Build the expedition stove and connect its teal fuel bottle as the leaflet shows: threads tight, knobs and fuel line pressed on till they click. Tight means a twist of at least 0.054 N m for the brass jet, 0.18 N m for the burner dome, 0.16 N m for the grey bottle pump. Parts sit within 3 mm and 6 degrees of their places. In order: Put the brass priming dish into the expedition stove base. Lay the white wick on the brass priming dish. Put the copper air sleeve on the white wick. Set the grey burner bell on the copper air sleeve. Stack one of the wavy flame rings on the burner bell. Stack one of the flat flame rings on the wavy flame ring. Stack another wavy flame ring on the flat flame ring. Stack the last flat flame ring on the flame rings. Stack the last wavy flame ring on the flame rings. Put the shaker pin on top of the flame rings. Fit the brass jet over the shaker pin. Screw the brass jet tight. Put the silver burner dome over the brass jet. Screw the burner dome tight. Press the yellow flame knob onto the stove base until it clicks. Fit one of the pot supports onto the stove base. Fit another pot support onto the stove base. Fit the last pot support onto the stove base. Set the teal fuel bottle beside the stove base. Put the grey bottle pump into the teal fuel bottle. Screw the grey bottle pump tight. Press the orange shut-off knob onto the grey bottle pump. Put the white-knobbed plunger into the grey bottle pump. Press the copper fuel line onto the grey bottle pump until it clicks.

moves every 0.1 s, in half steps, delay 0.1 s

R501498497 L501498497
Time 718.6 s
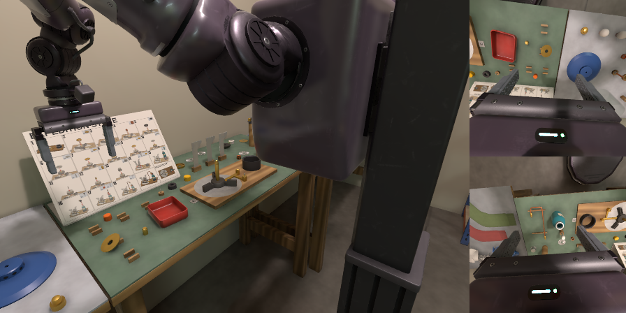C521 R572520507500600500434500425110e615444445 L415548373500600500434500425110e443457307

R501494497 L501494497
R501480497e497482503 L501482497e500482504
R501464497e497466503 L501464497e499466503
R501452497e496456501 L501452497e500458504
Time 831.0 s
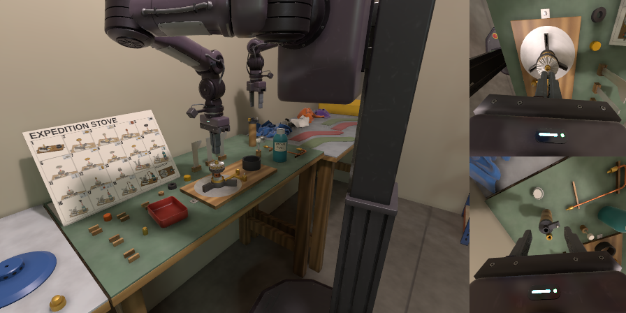C521 R527555568500600500552500415062e591467538 L481573447500600500435500576003e449477387

hold
hold
L501502497
L501508497
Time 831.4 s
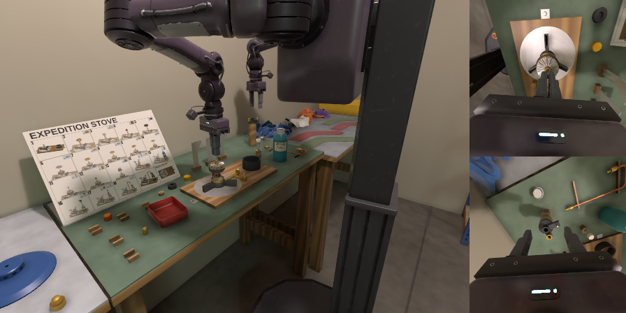C521 R527555568500600500552500415062e591467538 L481573447500600500436500576003e449477387

L501520497
L500528496e502510510
Re494496500 L501520497
hold
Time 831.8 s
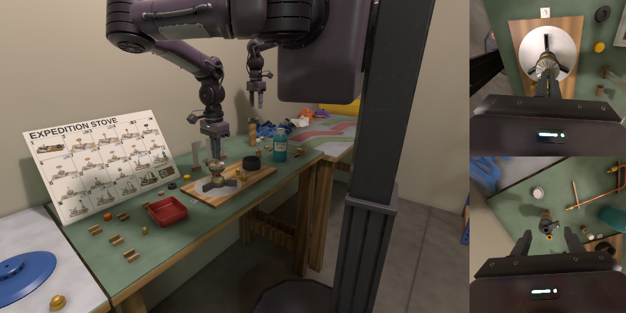C521 R526555568500600500552500415062e591467538 L481578447500600500436500576003e449479388

hold
L501500497
L501500497500500500513
hold
hold
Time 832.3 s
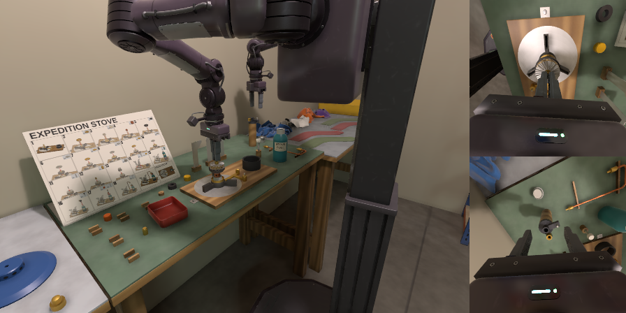C521 R527555568500600500552500415062e591466538 L481579447500600500436500576003e449478389

L501498497
hold
hold
L500496496
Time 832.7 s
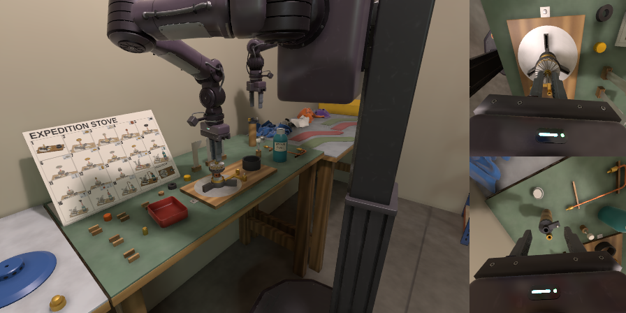C521 R527555568500600500552500415062e591466538 L481579447500600499436500577016e449478389

L500482496
L495468491502498499500
L473478463502486499500
L450498431500474500514
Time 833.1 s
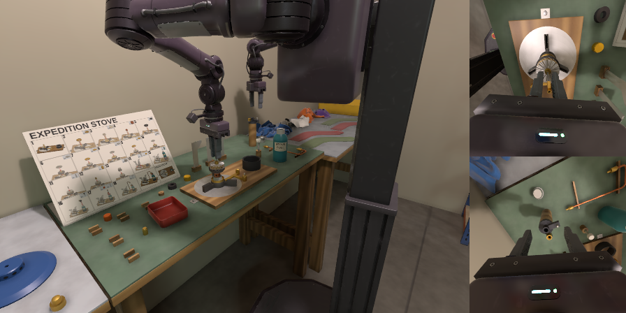C521 R527555568500600500552500415062e591466538 L480575447500600500435500576016e449476387

L440514414500466500500
L436522411500464500500
L437524413500466500500
L438524415500468500500
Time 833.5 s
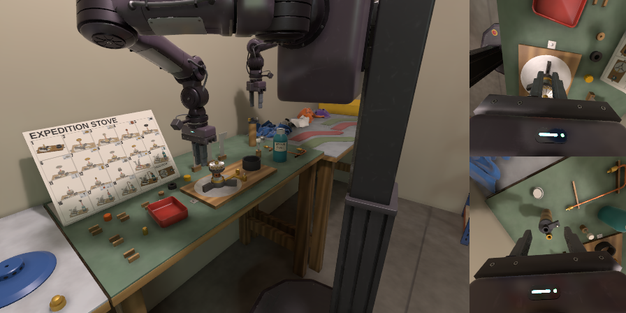C521 R526555568500600500552500415062e591466538 L468577430500600500419500558016e447477366

L438526416500466500500e516504417
L438530416500466500500e520502428
L438536416500468500500
L439538418500468500500
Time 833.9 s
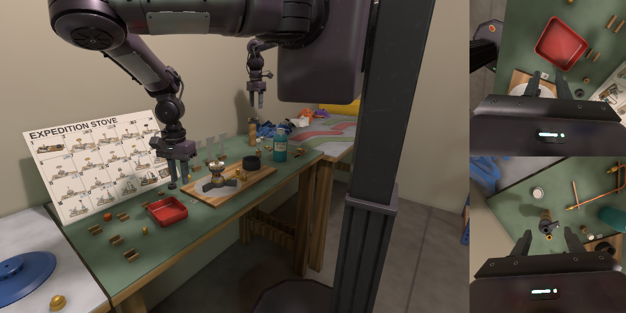C521 R527555568500600500552500415062e591466538 L454583411500600500406500535030e450479346

L441542418500468500500
L442542421501468502500
L450540429499472503500
L458536441500476500500
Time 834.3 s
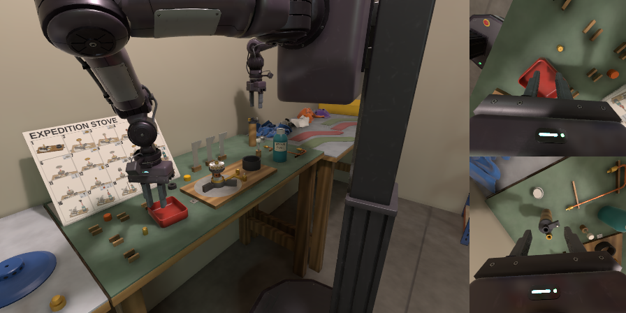C521 R526555568500600500552500415062e591466538 L440593394500600500401500511030e456482333

L476530466500486500500
L494524489
L501512502
hold
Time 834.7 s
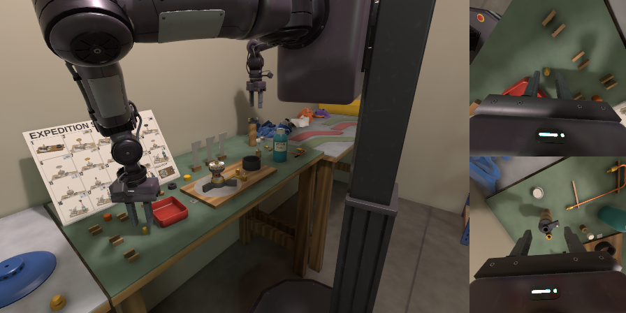C521 R526555568500600500552500415062e591466538 L434600386500600500400500500030e457484331

hold
hold
L501500497
hold
L501506497e493498511
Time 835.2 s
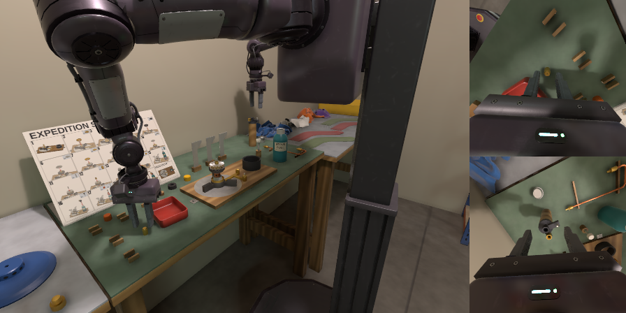C521 R527555568500600500552500415062e591466538 L434600386500600500400500500030e457484332

L501514497
L503520497
L503524497
L504518499
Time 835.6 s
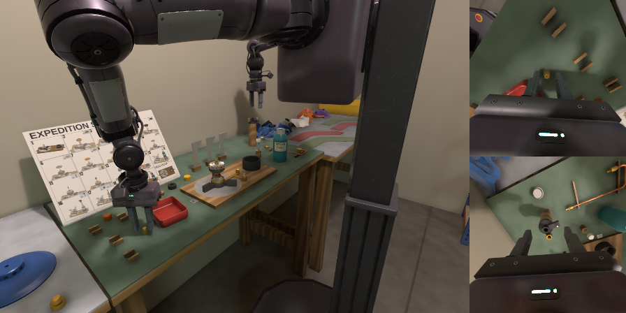C521 R526555568500600500552500415062e591466538 L434603386500600500400500500030e456485333

L502508499
hold
hold
L502498499500500500470
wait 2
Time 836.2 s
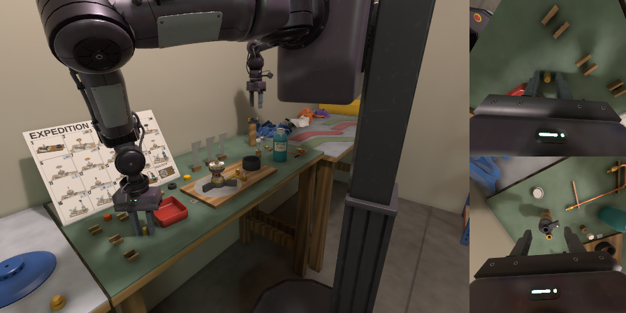C521 R527555568500600500552500415062e591466538 L434606386500600500400500500030e455486334

hold
hold
hold
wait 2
L501486497
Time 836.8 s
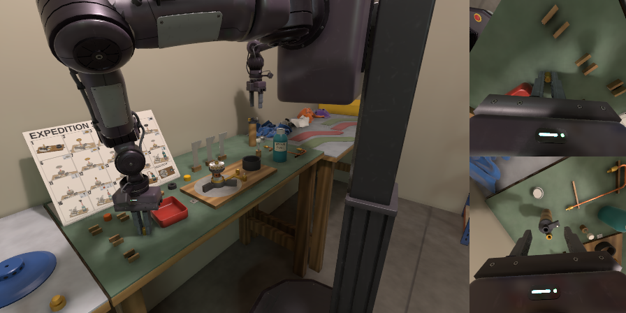C521 R526555568500600500552500415062e591466538 L434606386500600500400500500012e455486334

L504470500
L518450519500496500500
L533438541500492500500
L546444560500490500500
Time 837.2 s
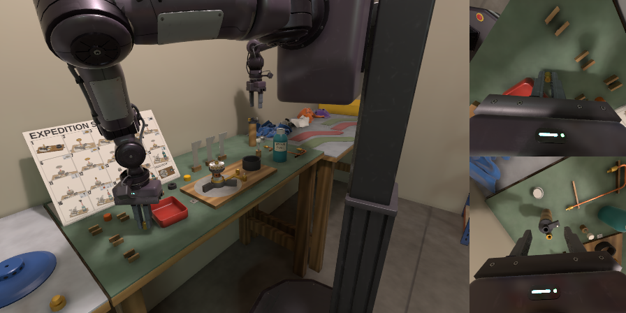C521 R526555568500600500552500415062e591466538 L436600387500600500400500499012e456484332

L554456569500490500500e479490540
L557462572500490500500
L555462573500488500500
L557464571500488500500
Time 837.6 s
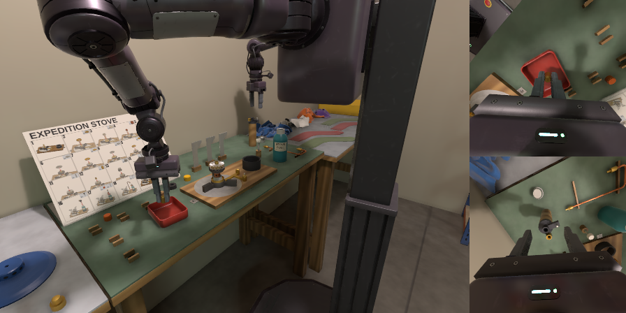C521 R527555568500600500552500415062e591467538 L447589402500600500400500491012e453482338

L556464569500488500500
L557464571500488500500e479494574
L557464572499488498500e481490580
L557466572499488498500e487496584
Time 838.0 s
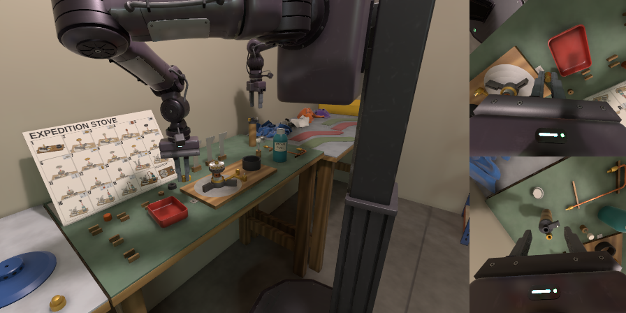C521 R527555568500600500552500415062e591467538 L459581419499600500402499481012e448481352

L559470572502488499500e493492588
Re494498500 L559474572502488499500e498478595
Re492496501 L557472572500488500500e505468599
L550478564500488500500e510470588
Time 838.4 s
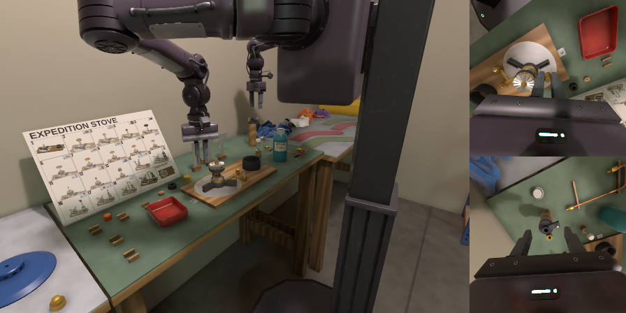C521 R527555568500600500552500414062e591467537 L472574436500600500404500472012e447478372

L543488552502490499500e514484570
L524502529
L507516506
L500514494500500500500
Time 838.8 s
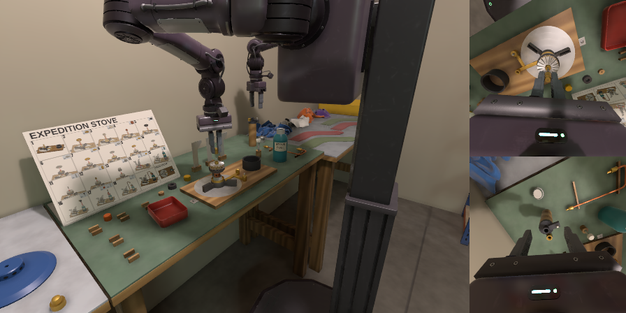C521 R527555569500600500552500414062e591466537 L481572448500600500406500466012e449474387

hold
hold
L502500499
hold
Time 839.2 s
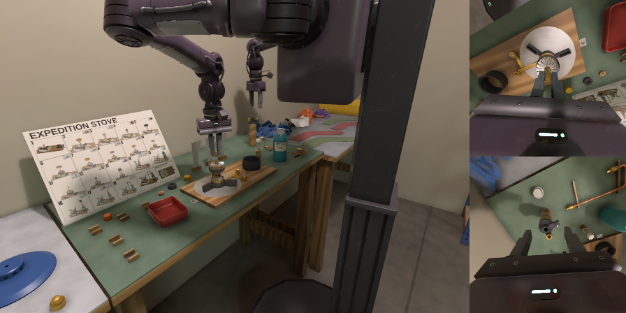C521 R526555568500600500552500415062e591466537 L481574447500600500406500466012e449475388

L499502498
L499506496
L499514496
L500520496
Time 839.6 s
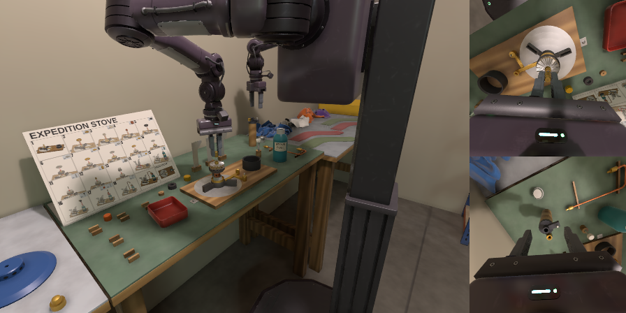C521 R527555568500600500552500414062e591466538 L481575447500600500406500466012e449476388

L503518497
L501512497
L499506498
hold
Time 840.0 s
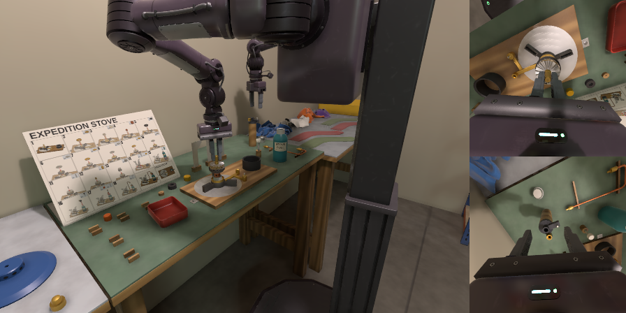C521 R527555568500600500552500415062e591466538 L481579447500600500406500466012e449478389

hold
hold
L501502497500546500500
L501502497500592500500e502478510
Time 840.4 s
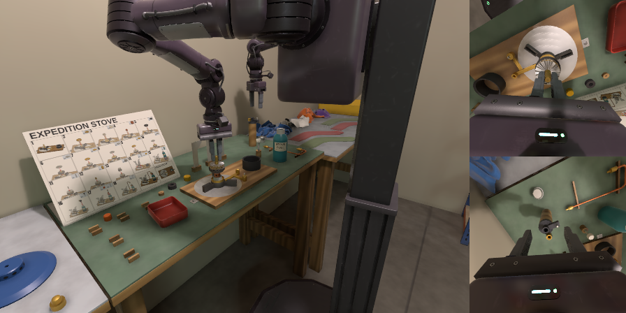C521 R527555568500600500552500415062e591466538 L481579447500600500406500466012e449478389

L501502497500606500500
L501502497500606500500e506472517
L501500497500606500500
L499500498500608500500
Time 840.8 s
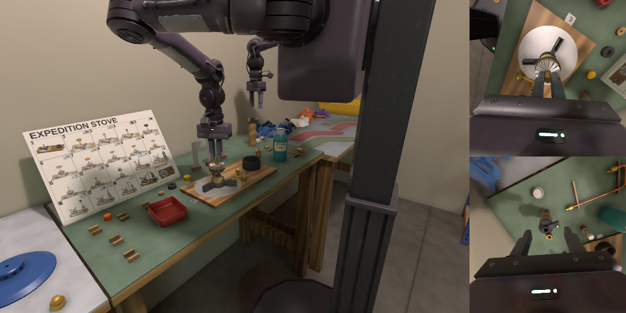C521 R527555568500600500552500415062e591466538 L481579447500600500408500539012e450473391

L499500498500608500500e508472516
L499500498500606500500
L499500498500606500500e512470519
L499500498500606500500
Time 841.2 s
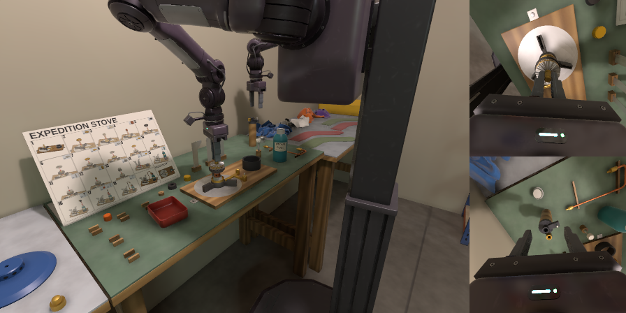C521 R527555568500600500552500415062e591466538 L481579447500600500467500595012e452467394

L499500498500608500500
L499500498500608500500e517468523
L499500498500606500500
L499500498500606500500e505492509
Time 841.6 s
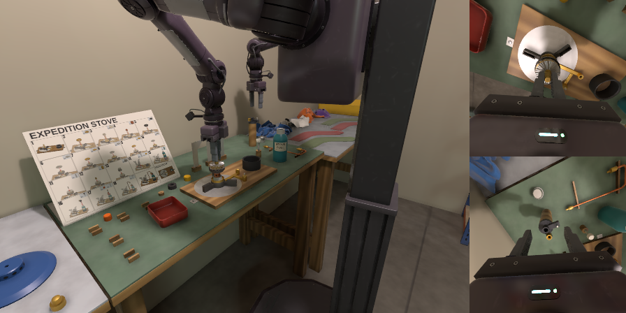C521 R527555568500600500552500415062e591466538 L481579447500600500547500588012e455460398

L500500500500606500500e498504501
L500500500502606499500e501502502
L500500500502608499500e497506499
L500500500500608500500
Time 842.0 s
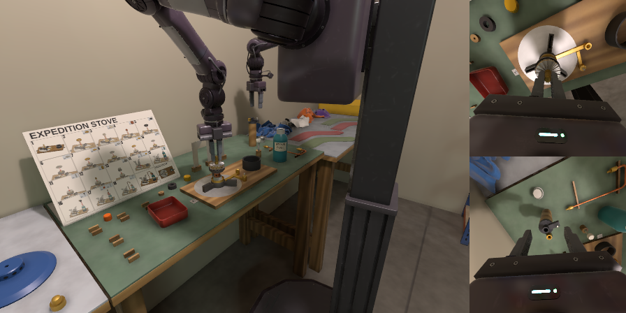C521 R527555568500600500552500415062e591466538 L481579447500600500597500525012e455458398

L500500500500606500500e501502504
L500500500500606500500e501502502
L500500500500606500500e498504501
L500500500500608500500e498506501
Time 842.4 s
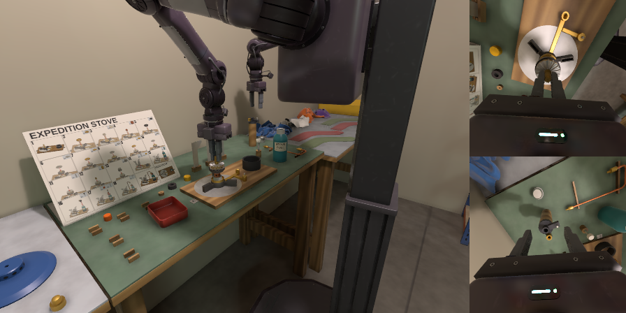C521 R527555568500600500552500415062e591466538 L481579447500600500584500446012e456458399

L502500499500608500500e501500504
L502500499500606500500
L502500499500606500500
L502500499500600500510
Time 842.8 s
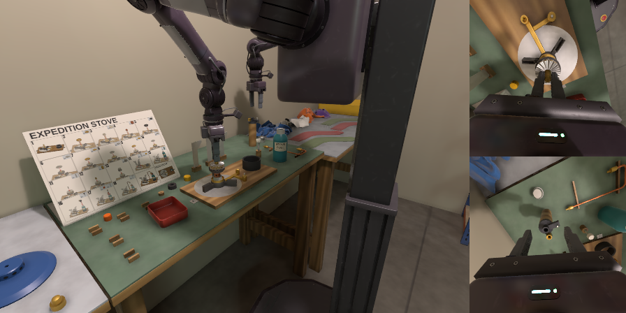C521 R527555568500600500552500415062e591466538 L481579447500600500517500401012e456457400

L502500499500562500509
L502500499500520500500
hold
L500498496500492500500
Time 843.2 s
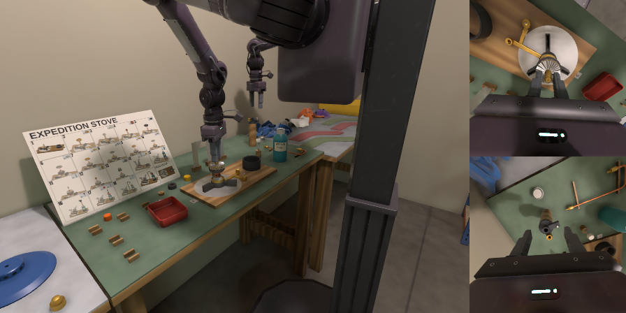C521 R527555568500600500552500414062e591466538 L481579447500600500469500405021e459453402

L500498496500454500500
L500498496500412500500
L500500496500396500500
L501500497500394500500
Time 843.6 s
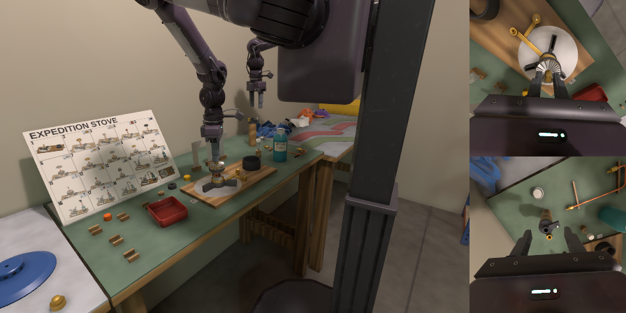C521 R527555568500600500552500415062e591466538 L481579447500600500504500400021e457456400

L501498497500394500500
L499498498501392502500e489528487
L501500497501394502500
L501500497502394499500
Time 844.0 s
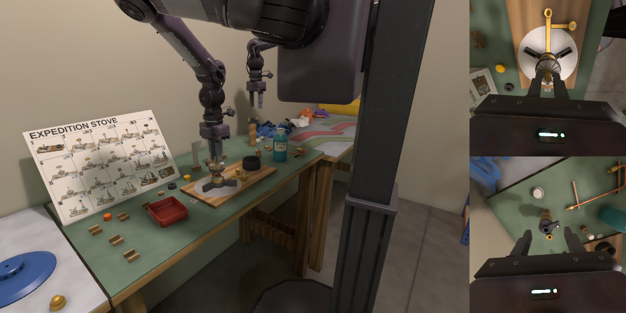C521 R527555568500600500552500415062e591466538 L481579447500600499576500435021e453463396

L501500497502394499500
L501500497500392500500
L501498497500392500500e496524495
L501498497500394500500
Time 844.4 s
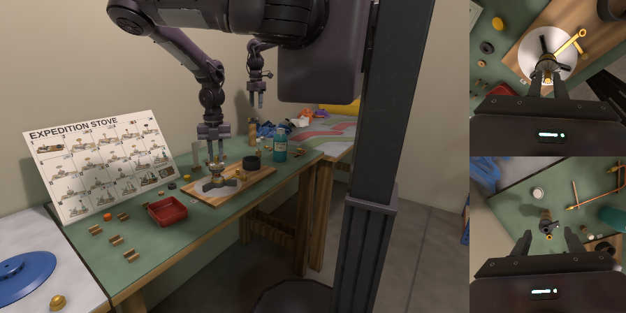C521 R527555568500600500552500415062e591467537 L481579447500600500599500512021e450470392

L501500497500394500500
L501500497500394500500
L499498498500394500500
L500500496500392500500e498520494
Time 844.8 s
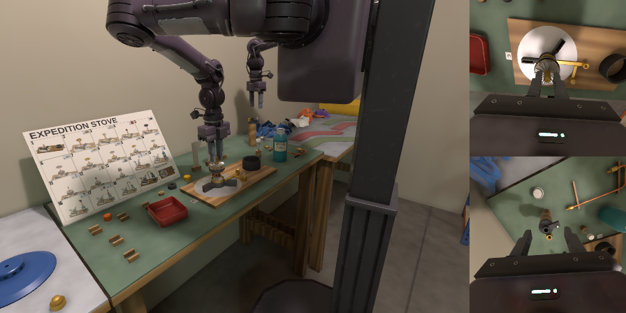C521 R527555568500600500552500415062e591466538 L481579447500600500559500581021e449476389

L500500496498392501500
L502498499500394500500
L501498497500394500500e500522496
L500500496500394500500e501500504
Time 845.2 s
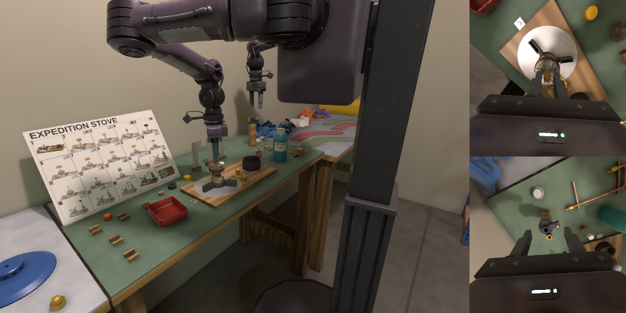C521 R527555568500600500552500415062e591467537 L481579447500600500480500598021e449481387

L501500497501394502500
L501498497500394500500e502502506
L501498497500392500500e502498506
L501500497500400500500
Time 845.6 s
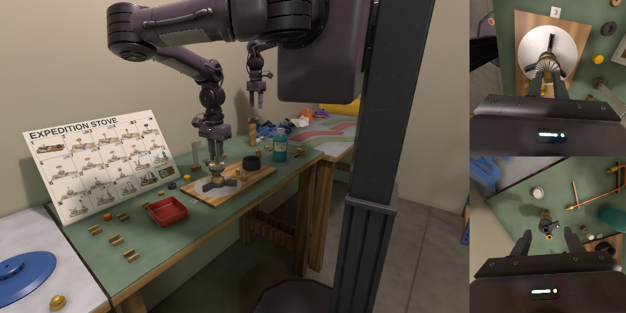C521 R527555568500600500552500415062e591466538 L481579447500600500415500552021e449482387

L501500497500440500500
L499500496500480500500
hold
L501498497500500500479
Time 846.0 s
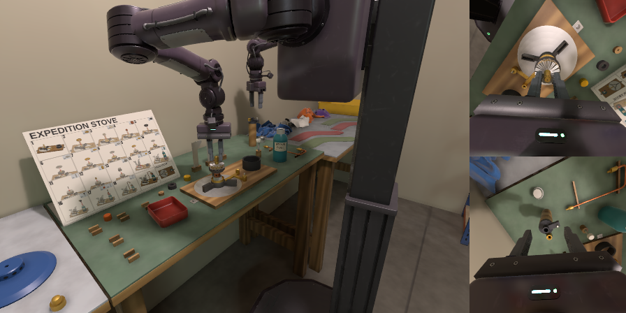C521 R527555568500600500552500415062e591465538 L481579447500600500400500506021e449484387

hold
hold
hold
hold
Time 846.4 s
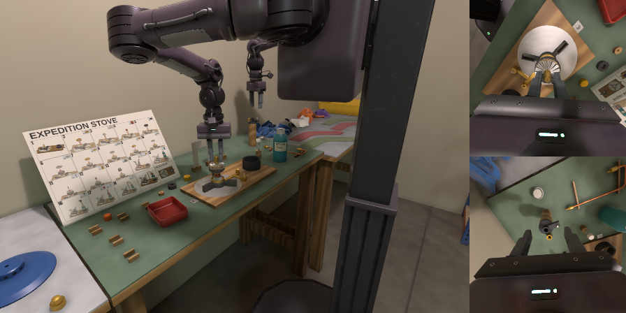C521 R527555568500600500552500415062e591465538 L481579447500600500400500506021e449484387

hold
L501500497502508499500
L501500497502546499500e500484506
L501500497500586500500
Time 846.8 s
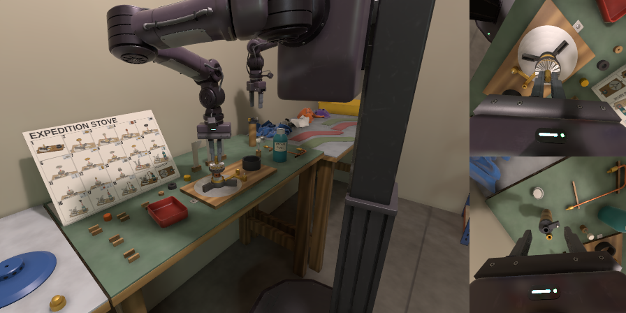C521 R527555568500600500552500415062e591465538 L481579447500600500400500509012e449484386

L501500497500604500500
L499500498500608500500
L499500498500606500500e504472516
L499500498500606500500
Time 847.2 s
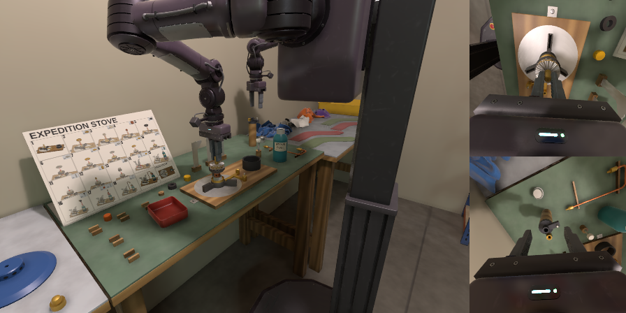C521 R527555568500600500552500415062e591466538 L481579447500600500432500574012e449479388

L499500498501606502500
L499500498501606502500
L499500498500606500500e506470515
L497500499500608500500
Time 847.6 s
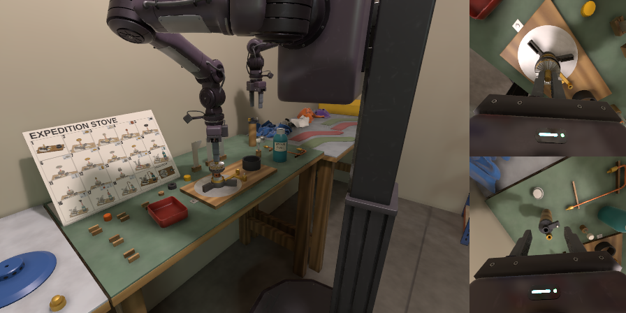C521 R527555568500600500552500415062e591466538 L481579447500600500508500600012e450473391

L497500499500608500500
L498500501502606499500e510470515
L500500500502606499500
L500500500501606502500
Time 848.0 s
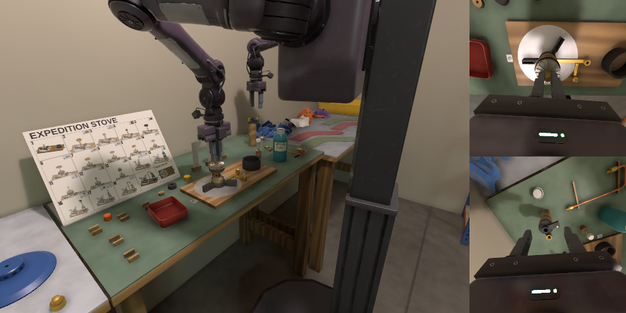C521 R527555568500600500552500415062e591466538 L481579447500600500579500562012e452466394

L500500500501606502500
L500500500502606499500e516470520
L500500500500608500500e512480515
L500500500500608500500e505494509
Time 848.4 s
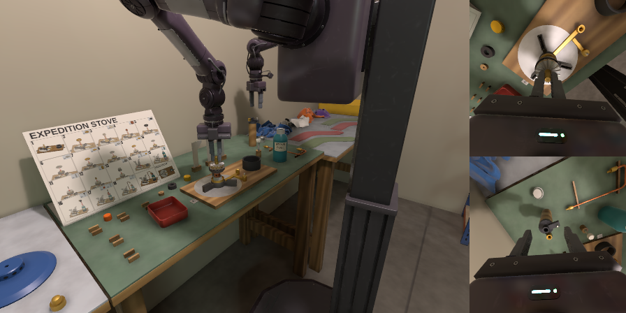C521 R527555568500600500552500415062e591466538 L481579447500600500599500484012e455459398

L500500500502606499500e501504502
L502500499502606499500e501504502
L502500499500606500500e498506501
L502500499500608500500
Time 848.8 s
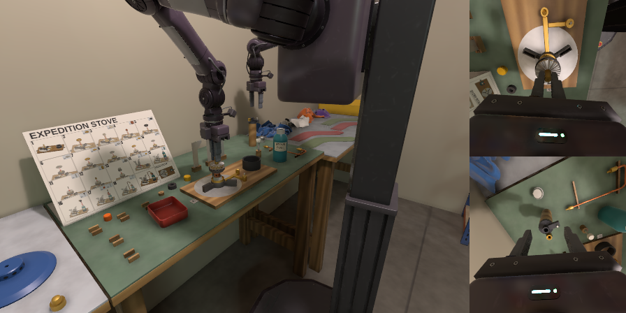C521 R527555568500600500552500415062e591466538 L481579447500600500555500417012e455458399

L502500499500608500500
L502500499500600500510
L502500499500562500509
hold
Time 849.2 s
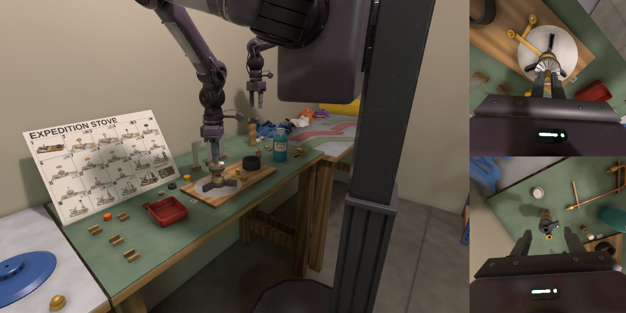C521 R527555568500600500552500415062e591466538 L481579447500600500478500402012e458454401

hold
hold
hold
hold
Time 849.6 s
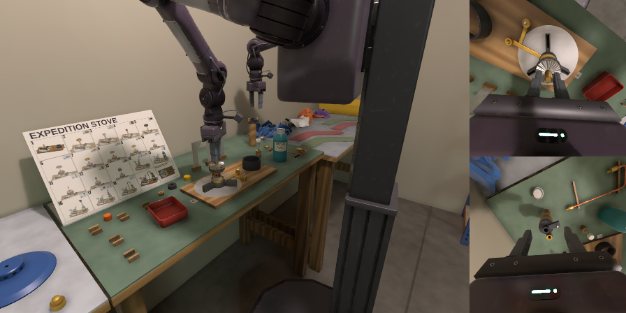C521 R527555568500600500552500415062e591466538 L481579447500600500469500405021e458454402

hold
L500498496500454500500
L500498496500408500500
L501500497502394499500
